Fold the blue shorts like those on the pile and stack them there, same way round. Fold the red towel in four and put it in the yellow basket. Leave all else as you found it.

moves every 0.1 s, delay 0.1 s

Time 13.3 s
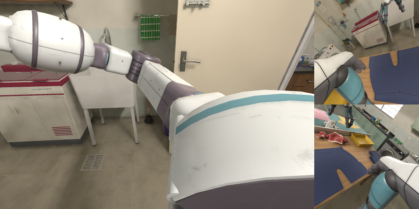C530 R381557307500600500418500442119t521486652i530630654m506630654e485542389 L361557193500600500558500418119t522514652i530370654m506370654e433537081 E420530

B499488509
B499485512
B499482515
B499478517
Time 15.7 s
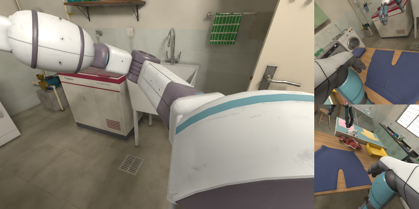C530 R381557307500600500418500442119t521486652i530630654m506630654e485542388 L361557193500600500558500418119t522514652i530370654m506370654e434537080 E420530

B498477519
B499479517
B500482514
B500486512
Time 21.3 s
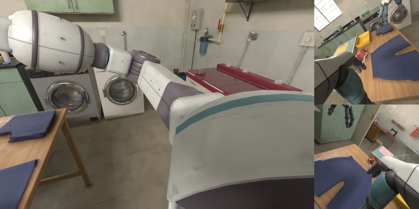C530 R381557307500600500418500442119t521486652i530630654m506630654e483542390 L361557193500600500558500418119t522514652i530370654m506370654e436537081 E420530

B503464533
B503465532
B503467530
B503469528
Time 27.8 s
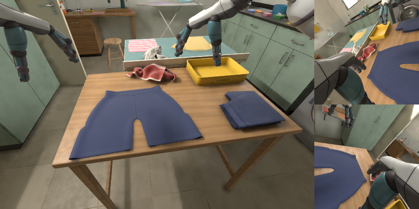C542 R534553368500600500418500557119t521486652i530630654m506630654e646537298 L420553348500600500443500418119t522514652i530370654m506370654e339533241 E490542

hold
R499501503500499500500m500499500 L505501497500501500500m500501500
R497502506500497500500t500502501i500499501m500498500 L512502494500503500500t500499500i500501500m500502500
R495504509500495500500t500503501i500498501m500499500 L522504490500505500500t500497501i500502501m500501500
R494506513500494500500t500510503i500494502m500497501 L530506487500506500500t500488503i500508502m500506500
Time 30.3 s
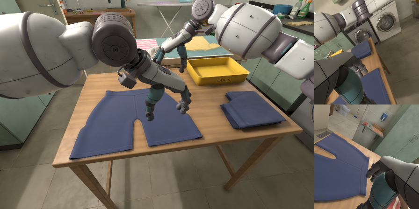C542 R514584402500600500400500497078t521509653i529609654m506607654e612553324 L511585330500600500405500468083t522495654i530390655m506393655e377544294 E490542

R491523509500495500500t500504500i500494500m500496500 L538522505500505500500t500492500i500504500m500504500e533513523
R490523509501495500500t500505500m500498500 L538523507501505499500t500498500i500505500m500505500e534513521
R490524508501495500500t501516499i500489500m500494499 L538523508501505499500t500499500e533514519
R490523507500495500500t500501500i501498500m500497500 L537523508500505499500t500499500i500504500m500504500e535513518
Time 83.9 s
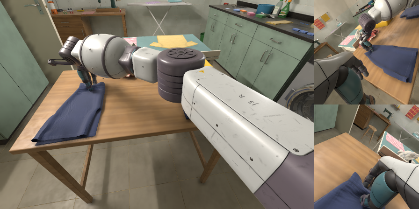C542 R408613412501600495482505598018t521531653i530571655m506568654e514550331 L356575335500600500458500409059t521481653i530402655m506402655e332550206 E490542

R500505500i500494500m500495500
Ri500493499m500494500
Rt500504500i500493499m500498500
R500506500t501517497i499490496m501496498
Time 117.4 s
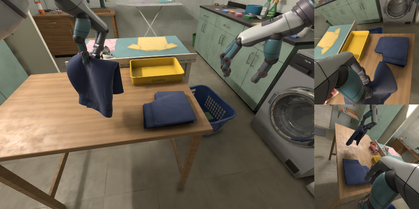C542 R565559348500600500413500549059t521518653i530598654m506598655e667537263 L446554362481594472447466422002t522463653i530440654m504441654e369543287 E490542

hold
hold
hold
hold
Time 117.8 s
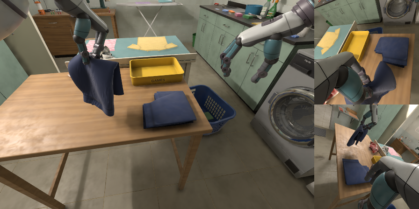C542 R565559348499600500413500549059t521518653i530598654m506598655e667537263 L446554362481594472447466422002t522463653i530440654m504441654e369543287 E490542

hold
hold
hold
hold
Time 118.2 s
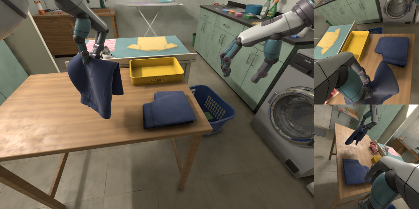C542 R565559348499600500413500549059t521518653i530598654m506598655e667537263 L446554362481594472447466422002t522463653i530440654m504441654e369543287 E490542

hold
L502500500500501500500
L504500500500503501500
L507500500499505501500
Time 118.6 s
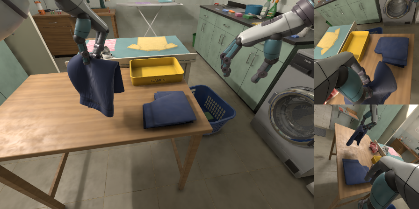C542 R565559348499600500413500549059t521518653i530598654m506598655e667537263 L446554362481594472446466423002t522463653i530440654m504441654e369543287 E490542

L510500500499506501500
L512500501499508502500
L513500501499509502500
L513500500499509502500
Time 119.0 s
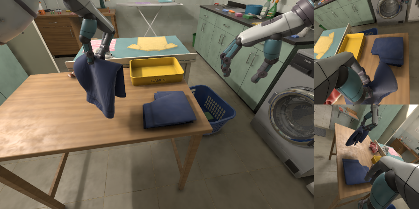C542 R565559348500600500413500549059t521518653i530598654m506598655e667537263 L451555363475593473438463430002t522462653i530440654m504441654e373543291 E490542

L513500500498510502500
L513500500498510502500e509489507
L514501500499509502500e505483504
L514500500499509502500e508487506
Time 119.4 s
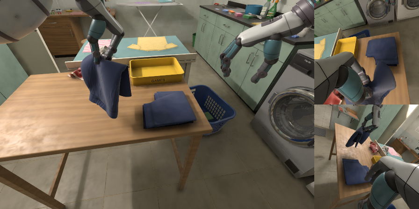C542 R565559348500600500413500549059t521518653i530598654m506598655e667537263 L456555363469592475431460440002t523462653i530440654m504441654e377541294 E490542

L513501500499509501500e509495507
L513500501499509501500
L513501500499509502500
L513500500499510502500
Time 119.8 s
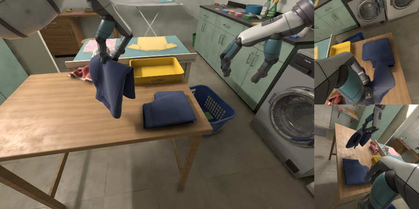C542 R565558348500600500413500549059t521518653i530598654m506598655e667537263 L461555363464591478424458450002t523462653i530440654m504441654e381537297 E490542

L513500500499510502500
L513500500499509502500e510489506
L513501500498509502500e508482504
L513501500498509502500e511487506
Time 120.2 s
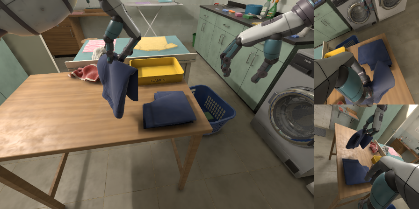C542 R565559348500600500413500549059t521518653i530598654m506598655e667537263 L467556363458589482419455462002t523462653i530440654m504441654e385535300 E490542

L513501500499509502500e512494507
L513500500499509502500
L513501500499509502500
L512500500499509501500e511495506
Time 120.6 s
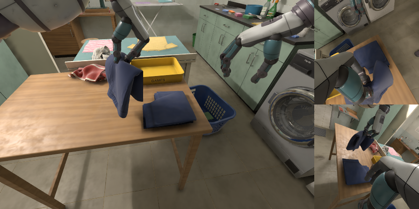C542 R565559348500600500413500549059t521518653i530598654m506598655e667537263 L472556364454588487416452475001t523462653i530440654m504441654e390531303 E490542

L510500500499508501500e507491503
L507499500499505501500e506488502
L505500500500503501500e504490501
Le500494499
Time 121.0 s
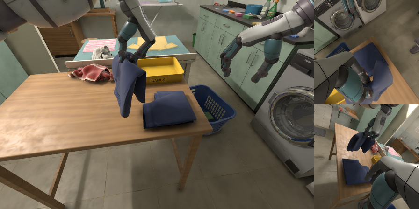C542 R565558348499600500413500549059t521518653i530598654m506598655e667537263 L476556364451587490415450483001t523462653i530439654m504441654e394528305 E490542

hold
hold
hold
hold
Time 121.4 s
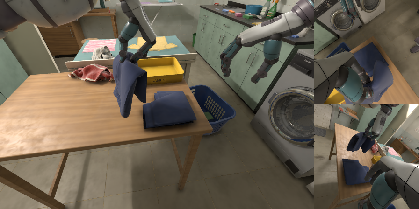C542 R565559348499600500413500549059t521518653i530598654m506598655e667537263 L476556364451587491415450484001t523462653i530439654m504441654e394527305 E490542

hold
hold
hold
hold
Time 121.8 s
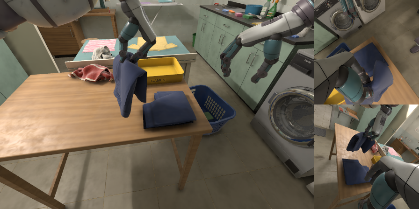C542 R565559348499600500413500549059t521518653i530598654m506598655e667537263 L476556364451587491415450484001t523462653i530439654m504441654e394527305 E490542

hold
hold
hold
hold
hold
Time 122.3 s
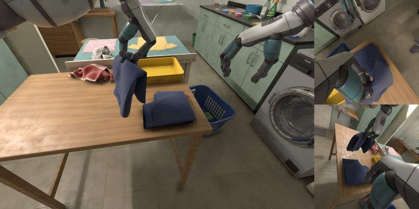C542 R565559348499600500413500549059t521518653i530598654m506598655e667537263 L476556364451587491415450484001t523462653i530439654m504441654e394527305 E490542

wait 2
L501502500
L501505500499501501500
L502508500
L504511501500500501500
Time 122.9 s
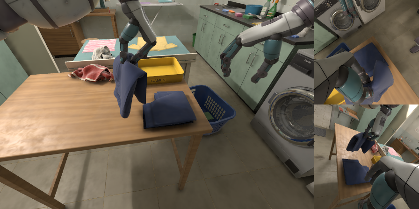C542 R565559348499600500413500549059t521518653i530598654m506598655e667537263 L476557364451586491415450484001t523462653i530439654m504441654e395527305 E490542

L505514501500500502500
L505515501
L507515501499500502500
L508515501
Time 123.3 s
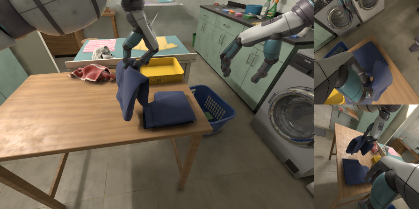C542 R565559348500600500413500549059t521518653i530598654m506598655e667537263 L478563364449585491416448485001t523462653i530439654m504441654e396530306 E490542

L508514501500500502500
L507513501500500502500
L509512502500501502500e508502504
L511512502500501502500e509500504
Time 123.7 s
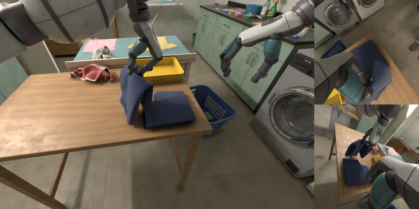C542 R565559348500600500413500549059t521518653i530598654m506598655e667537263 L481569365447584490418446485001t523462653i530439654m504441654e399533308 E490542

L512511502499500502500
L513511502499500502500
L513511502500500502500
L514510503500500502500
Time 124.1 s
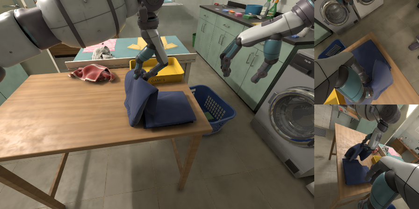C542 R565559348500600500413500549059t521518653i530598654m506598655e667537263 L487575366444582489419443486001t523462653i530440654m504441654e405534311 E490542

L514508503500500502500
L515507502500500502500
L515506502500500502500
L515506502500501502500
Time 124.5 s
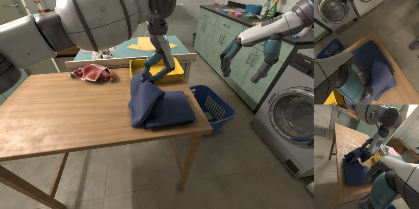C542 R565559348500600500413500549059t521518653i530598654m506598655e667537263 L492578367442580489421440486001t523462653i530440654m504441654e410535313 E490542

L515505503
L516504503500500502500e517497505
L516504503e519496506
L517504503500500502500e517498504
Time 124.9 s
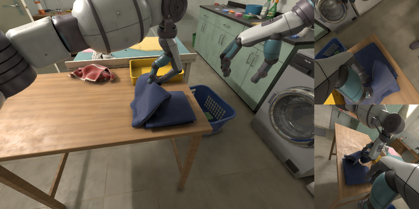C542 R565559348500600500413500549059t521518653i530598654m506598655e667537263 L499581368439579489423438486001t523462653i530439654m504441653e418535315 E490542

L516506502
L515506502499500502500
L514507503
L515507503500501502500
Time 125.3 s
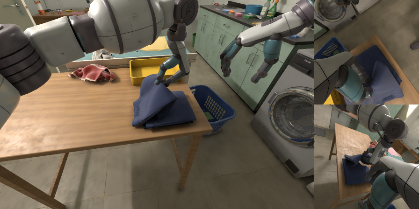C542 R565559348500600500413500549059t521518653i530598654m506598655e667537263 L506583370437577488425436486001t523462653i530439654m504441653e427535318 E490542

L514508502500501502500
L514508502500500502500
L514509502500500502500
L514509502500500502500
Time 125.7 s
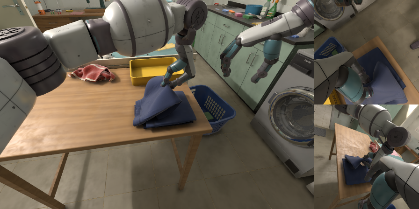C542 R565559348500600500413500549059t521518653i530598654m506598655e667537263 L512587371435575488426434487001t523462653i530440654m504441653e435537319 E490542

L513510502500500502500
L513510503e516500502
L512510502500500501500e513496501
L510508501500500502500e513494501
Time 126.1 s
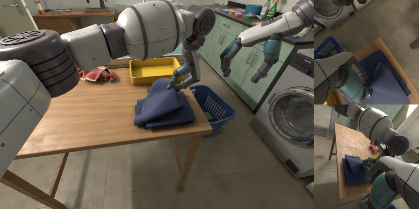C542 R565559348500600500413500549059t521518653i530598654m506598655e667537263 L517591372433573487428432487001t523462653i530440654m504441653e440537320 E490542

L507506501e509493500
L505503501e506493500
L502501501e503495500
hold
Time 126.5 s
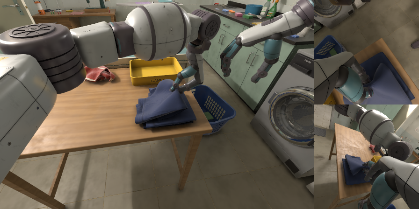C542 R565559348499600500413500549059t521518653i530598654m506598655e667537263 L521593372432572487429431487001t523462653i530440654m504441653e444534320 E490542

hold
hold
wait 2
L501499499
hold
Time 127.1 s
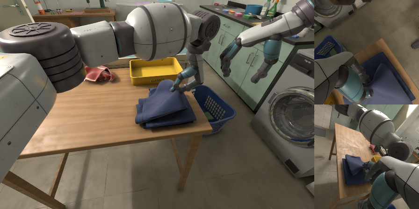C542 R565559348499600500413500549059t521518653i530598654m506598655e667537263 L521594372432572487429431487001t523462653i530440654m504441653e444534320 E490542

hold
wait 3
L502501500
L503502500
L506503500499500501500
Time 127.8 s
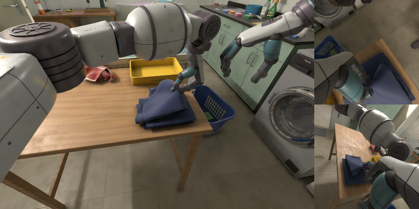C542 R565559348499600500413500549059t521518653i530598654m506598655e667537263 L521594372432572487429431487001t523462653i530440654m504441653e445534320 E490542

L508504500
L510505500500500501500
L510506500
L510507499500499501500
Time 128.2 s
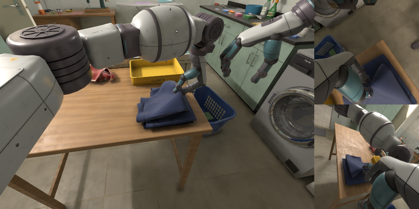C542 R565559348500600500413500549059t521518653i530598654m506598655e667537263 L524596372431571487430430487001t523462653i530440654m504441653e448535320 E490542

L509507500
L509507500
L509508500
L509508500500499501500
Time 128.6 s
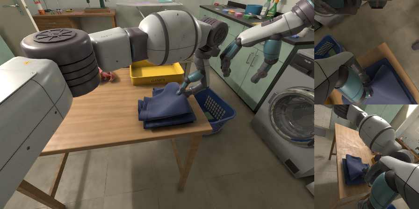C542 R565559348500600500413500549059t521518653i530598654m506598655e667537263 L528599372431571486430429487001t523462653i530440654m504441653e453537320 E490542

L509508500
L508508500500499500500
L506507500
L504505500
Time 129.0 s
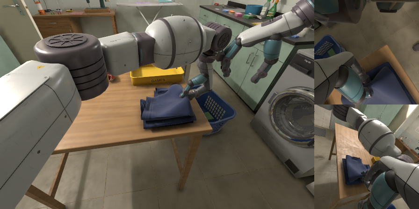C542 R565559348500600500413500549059t521518653i530598654m506598655e667537263 L532602372431570485431429486001t523462653i530440654m504442653e457539320 E490542

L503503500
hold
Ri499502500
L501500499
hold
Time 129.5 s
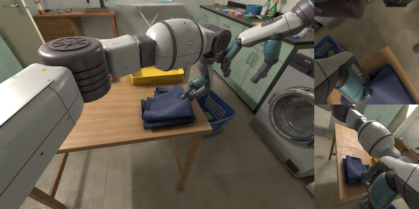C542 R565559348499600500413499549059t521518653i530598655m506598655e667537263 L533604372432571484430430486001t523462653i530440654m504441653e458541320 E490542

R500500500m500501499
R503499498i500502500
R508499495500501500500
R515499490i501500500
R521498486500502500500i500499500m500500501
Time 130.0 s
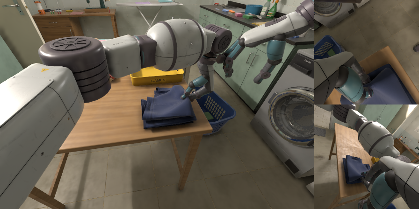C542 R568559346499600500413499550060t521518653i530599655m506599654e669537259 L533604372431571485431429486001t523462653i530440654m504441653e458541320 E490542

R525497483500502500500i500499500
R527497482500502500500 L500500500
R528498481499502500500
R529498481499503499500
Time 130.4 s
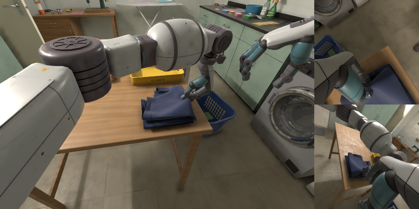C542 R580557338499600500415499552060t521518653i530598655m506599655e673538245 L533604372431571485431429486001t523462653i530440654m504441653e458541320 E490542

R529498481
R528498482500502500500
R526498483500502500500e504504470
R522498485499502500500
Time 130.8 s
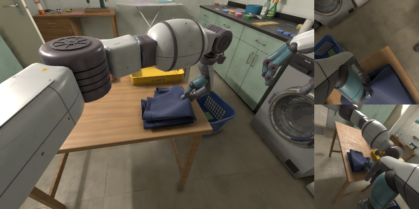C542 R590557331500600500417499555060t521518653i530598655m506599655e675538234 L533604372431571485431429486001t523462653i530440654m504441653e458541320 E490542

R516498490
R511499494500501499500
R505500497
hold
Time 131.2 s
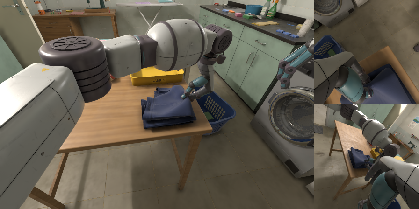C542 R597556327500600501418500557060t521518653i530598655m506599655e675539225 L533604372431571485431429486001t523462653i530440654m504441653e458541320 E490542

R500500500
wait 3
R501500500
hold
hold
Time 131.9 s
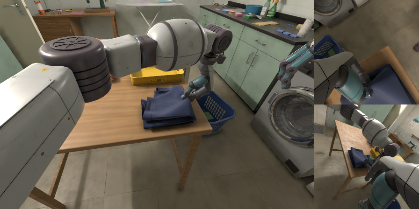C542 R597556327500600500418500557060t521518653i530598655m506599655e675539224 L533604372431571485431429486001t523462653i530440654m504441653e458541320 E490542

hold
L501499500t502466487i498520490m503507495
L502499499t500482494i499503497m502495499
L502499499t499499499i500484501m500481501
L502499499t498507500i499479501m500476502
L502498500t499510501i500478500m501479500
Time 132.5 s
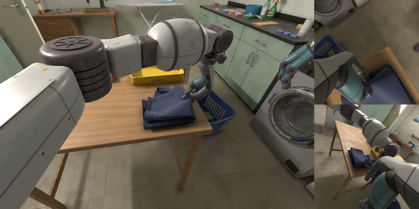C542 R597556327500600500418500557060t521518653i530598655m506599655e675539224 L534604372431570485431429486005t522459652i530434655m505434654e459540320 E490542

Lt499509501i500486499m501488500
L501499500t500503500i500496499m501497499
L502499500i500501500m500501500
L505499501e507496500
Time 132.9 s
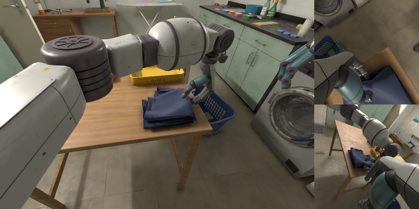C542 R597556327500600500418500557060t521518653i530598655m506599655e675539224 L534603372431570485431429486034t521469653i530414654m506414654e460540320 E490542

L508499502
L511498502i500501500
L513497502
L514495502
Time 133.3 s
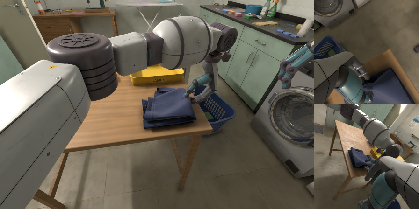C542 R597556327500600500418500557060t521518653i530598655m506599655e675539224 L538602372431570485431429486033t521469653i530415655m506415654e463539320 E490542

L514493502
L513489502
L511485502
L508480502
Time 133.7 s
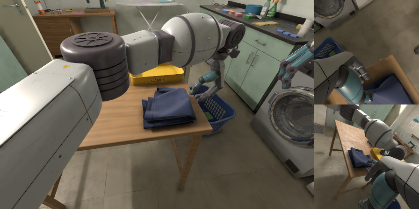C542 R597556327500600500418500557060t521518653i530598655m506599655e675539224 L544598373431570485431429486033t521469653i530416655m506415654e472537318 E490542

L505476501
L502471500e503482498
L499470499e499480498
L498480500
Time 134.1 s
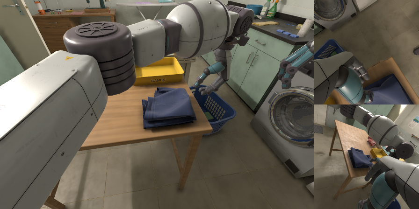C542 R597556327500600500418500557060t521518653i530598655m506599655e675539224 L546589374431571485431429486033t521469653i530416655m506415654e474532318 E490542

hold
hold
hold
hold
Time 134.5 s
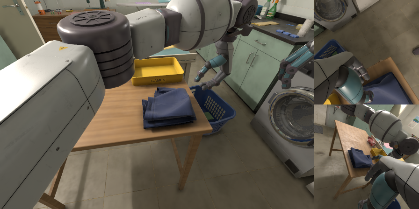C542 R597556327500600500418500557060t521518653i530598655m506599655e675539224 L545584374431571485431429486033t521469653i530416655m506415654e474529318 E490542

hold
L498499499500500498500
L495499499501500496500
L491499499501501493500
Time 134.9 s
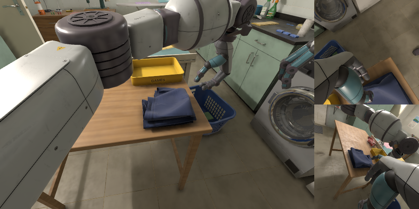C542 R597556327500600500418500557060t521518653i530598655m506599655e675539224 L545584374432572485430430485033t521469653i530416655m506415654e472529318 E490542

L488500499501502491500
L485500499502503489500
L484500498502503487500
L484502498501503486500e453506501
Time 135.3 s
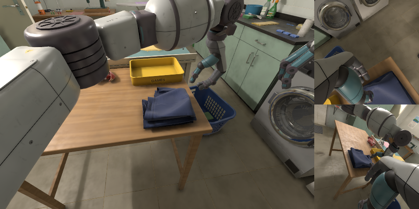C542 R597556327500600500418500557060t521518653i530598655m506599655e675539224 L540584373442581490420442486033t521469653i530416655m506415654e458531320 E490542

L484502498501502486500t500501501i500499500e455505499
L485502498502502487500e456510497
L486503498502503486500e458516496
L486505498501503486500
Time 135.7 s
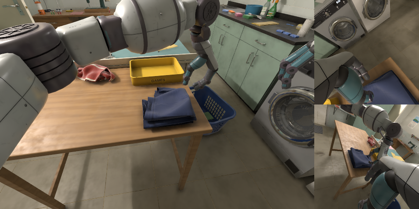C542 R597556327500600500418500557060t521518653i530598655m506599655e676539224 L534585372460591495409459488034t521469654i530415655m506415654e439534319 E490542

L486504499501503487500
L486507499501505488500
L487510499500506488500
L488513499499507488500
